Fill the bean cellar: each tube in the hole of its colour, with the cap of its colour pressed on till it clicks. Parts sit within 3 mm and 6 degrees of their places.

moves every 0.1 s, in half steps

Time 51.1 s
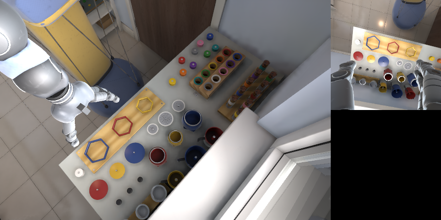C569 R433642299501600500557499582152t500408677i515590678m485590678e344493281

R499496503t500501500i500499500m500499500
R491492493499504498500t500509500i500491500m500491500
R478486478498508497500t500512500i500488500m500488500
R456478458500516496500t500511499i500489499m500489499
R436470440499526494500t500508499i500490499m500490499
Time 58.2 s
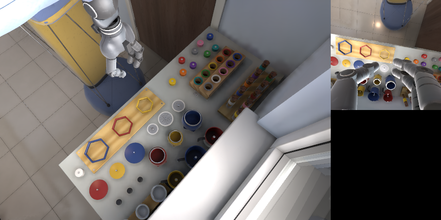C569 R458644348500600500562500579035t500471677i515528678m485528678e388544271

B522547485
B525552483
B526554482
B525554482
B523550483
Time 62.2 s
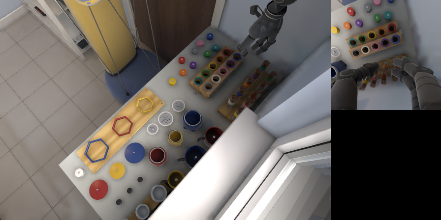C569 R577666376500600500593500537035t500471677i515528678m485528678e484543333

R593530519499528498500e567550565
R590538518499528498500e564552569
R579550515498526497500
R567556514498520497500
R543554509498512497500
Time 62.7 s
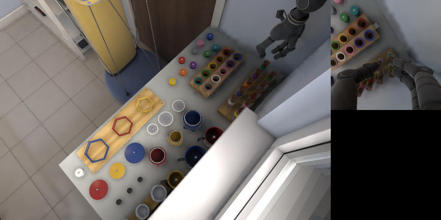C569 R600679380499600500599500513035t500471677i515528678m485528678e500557351

R520542507499506498500
R504522502499504498500
hold
hold
hold
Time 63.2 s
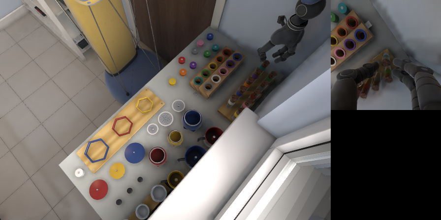C569 R603685381500600500600500509035t500471677i515528678m485528678e502562354

hold
hold
R500498500
hold
hold
hold
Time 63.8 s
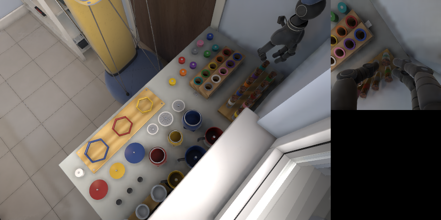C569 R603685380500600500600500509035t500471677i515528678m485528678e502562354

R495516508t500505500i500495500m500495500
R493534511
R496532509t500505500i500495500m500495500
R498518504t500505500i500495500m500495500
Rt500505500i500495500m500495500
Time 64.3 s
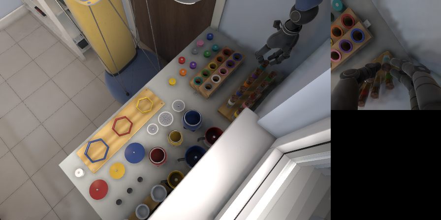C569 R602691382500600500600500509022t500477677i515521678m485522678e503567354

R498498501t500500499i500495500m500499500
R499498503t500499500i500495500
Ri500495500m500500499
Rt500501500i500499500m500498500
R499494503t500507498i500497499m500495499
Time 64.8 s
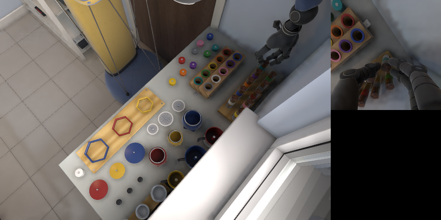C569 R602691382500600500600500509021t500476677i515517679m485522678e503567354

R499476503t500512496i500494497m500491497e503484505
R497452502t500514495i500491496m500489496
R486424499t500511495
R468412498t500508497i500495498m500492497
R437432491t500508497m500491497
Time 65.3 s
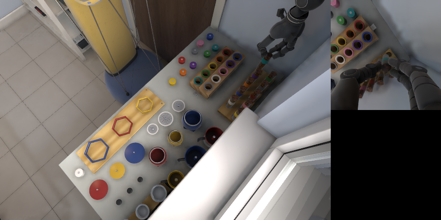C569 R599677381501600500600499509017t500478676i515515677m485521678e499557349

R407462486t500510497i500494498m500490497e444450433
R394484482t500511496i500493497m500489496e440446436
R390494484t500512495i500492497e437468433
R390500484e433486431
R390502484
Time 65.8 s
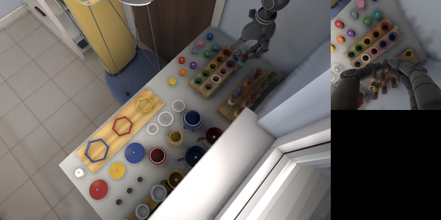C569 R568672376501600499600499509017t500479676i515515677m485521678e481545329

R390498484
R390500484
R390502484e430498446
R391504486e431498451
R394512487e433506454
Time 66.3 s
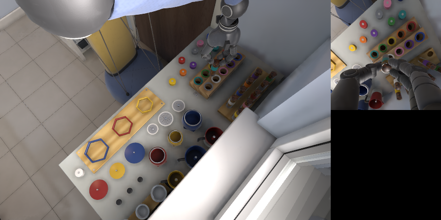C569 R538673371501600500600499509017t500479676i515515677m485521678e460543313

R401522487e438516458
R434532491t500510497i500494498m500490497e459524471
R468536498t500508497i500495498m500491497e485524486
R491522501e501520497
R499504503t500508497
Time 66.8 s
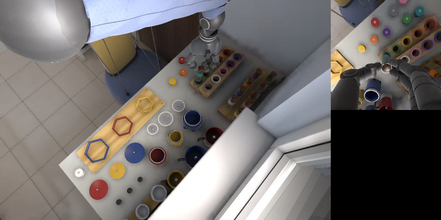C569 R526680369500600500600500509017t500478676i515515677m485521678e451548306

Ri500496498
R498498504
R499502503
R503522501
R505542501
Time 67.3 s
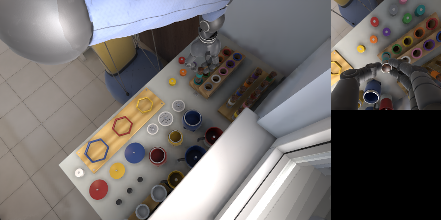C569 R526684369500600500600500509017t500478676i515516677m485521678e451549306

R502544503
R500534504
R497522507i500496499e505514501
R498510504
R499504503t500509497
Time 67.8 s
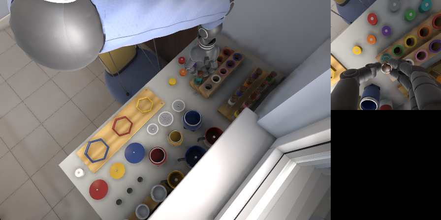C569 R526691369500600500600500509017t500478676i515515677m485521678e453555307

Rt500510497i500495499m500490497
R499504503500498500500t500511496i500494498m500489496
Rt500512496i500493498
hold
R499498503
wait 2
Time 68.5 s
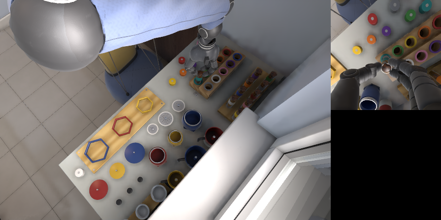C569 R526691369500600500599500510017t500478676i515515677m485520677e453555307

hold
R499498503
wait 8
R499500503t500507498i500497499m500493498
R499504503t500501500i500499500m500499500
Rt500499500i500501500m500501500
Rt500497500i500503500m500503500
Rt500497500i500504500m500504500
R501496502t500494500i500510500m500506500
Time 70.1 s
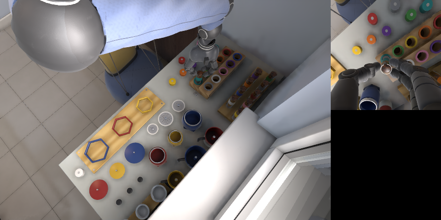C569 R526692369500600500599500510024t500474676i515518677m485524678e453555307

R499478503i500510500
R499456503t500497500m500503500
R504438502
R513430502e497456507
R545446501500496500500
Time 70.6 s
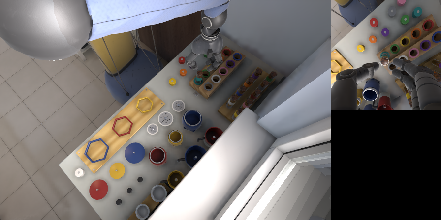C569 R529678369501600500599499511035t500470676i515527677m485528678e452547307

R580468501498492501500
R598482500499492503500
R604486498500492500500e564498545
R604490498499490498500e563498546
R602490499499490498500e565504550
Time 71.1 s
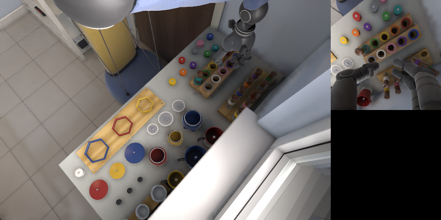C569 R556674368499600500598500519035t500470676i515527677m485528678e467544318

R602492499499490498500e564506552
R604494498499490498500e568510559
R606494497499490498500e568512562
R606498497499490498500e569516568
R604504498499490498500e570522574
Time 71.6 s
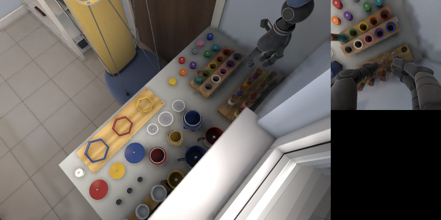C569 R585674367499600501596501529035t500470676i515527677m485528678e486546335

R602514499498490497500
R595528499498492497500
R583542499499492498500
R557546501
R529542501496498498500
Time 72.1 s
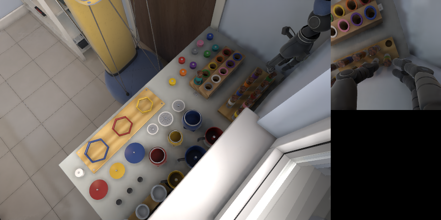C569 R607683366499600501594501535035t500470676i515527677m485528678e503557355

R507524500
hold
hold
hold
R498520501t500503500i500497500m500496500
